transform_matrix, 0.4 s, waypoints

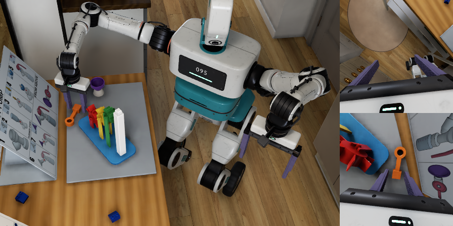R 420 -418 31, 0 0 -100, 24 -97 0, 55. L 473 372 305, 0 0 -100, 0 -100 0, 128. Base. Camera 1254 446 1352, -58 -30 -76, -50 86 4
right matrix: 0.970 0.242 0.002 0.420 0.242 -0.970 -0.001 -0.418 0.002 0.002 -1.000 0.031; gripper: 0.055
left matrix: 1.000 0.001 0.001 0.473 0.001 -1.000 0.000 0.372 0.001 0.000 -1.000 0.305; gripper: 0.128
base: 0.000 0.000 0.000

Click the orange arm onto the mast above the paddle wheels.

right matrix: 0.970 0.242 0.002 0.420 0.242 -0.970 -0.001 -0.418 0.002 0.001 -1.000 0.026; gripper: 0.000
left matrix: 1.000 0.000 0.001 0.473 0.000 -1.000 0.000 0.372 0.001 0.000 -1.000 0.304
